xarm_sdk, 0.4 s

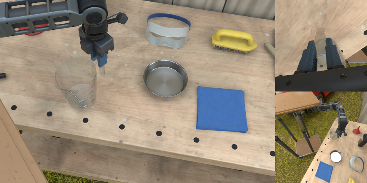R 504 -589 1033, -1 -1 -100, -99 -17 1, 22. Camera -69 -303 1917, 40 -31 -86, -57 -82 3
arm.set_servo_cartesian([503.7, -589.3, 1033.0, 179.6, -0.4, -80.2])
arm.set_gripper_position(197)

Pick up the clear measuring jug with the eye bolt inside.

arm.set_servo_cartesian([481.4, -613.9, 1090.7, 173.3, -9.9, -90.2])
arm.set_gripper_position(4)
